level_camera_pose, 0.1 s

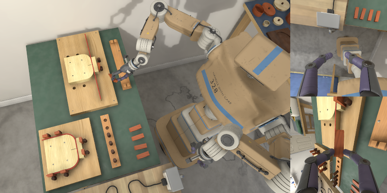R -103 1170 593, -65 73 -20, 70 68 22, 20, tips 0 -18 145, 0 18 146. L 290 994 128, 0 100 0, -45 0 89, 32, tips 0 24 146, 0 -24 147. Base. Camera 1327, 6 92 38, 100 -6 0
R474792398435573480570568522020t500500500i500500500 L573748282500600500455500589032t500500500i500500500 B500500500

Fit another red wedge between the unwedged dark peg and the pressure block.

R467788409429567478570571491005t500511496i500482493 Lt500501500i500500501
